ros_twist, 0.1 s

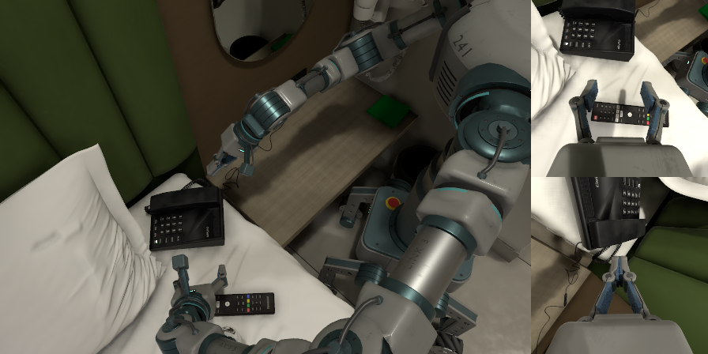R 554 216 299, 52 41 -74, 65 37 66, 0. L 457 453 276, 30 -68 -67, -87 -49 11, 70. Base. Camera 203 656 1106, 23 -49 -84, -92 -40 -3

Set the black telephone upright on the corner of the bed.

right_twist: {linear: {x: -0.001, y: 0.000, z: -0.007}, angular: {x: 0.00, y: 0.00, z: 0.00}}
right_gripper: {position: 0.040}
left_twist: {linear: {x: 0.000, y: 0.000, z: 0.000}, angular: {x: 0.00, y: 0.00, z: 0.00}}
left_gripper: {position: 0.070}
cmd_vel: {linear: {x: 0.000, y: 0.000}, angular: {z: 0.00}}
